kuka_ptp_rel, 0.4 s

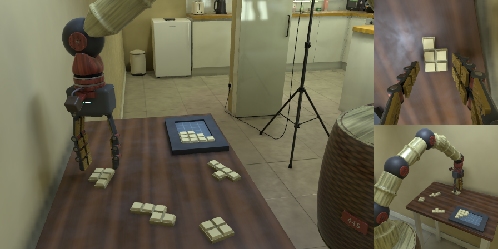R joints 31 46 11 71 0 52 97, 653 -377 48, 0 0 -100, 79 -62 0, 60. Torso joints 223. Camera 825 298 414, -48 -79 -39, -85 52 -1

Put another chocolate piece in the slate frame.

PTP_REL {A1 0.01, A2 0.24, A3 0.15, A4 -0.02, A5 0.00, A6 -0.35, A7 -0.01}
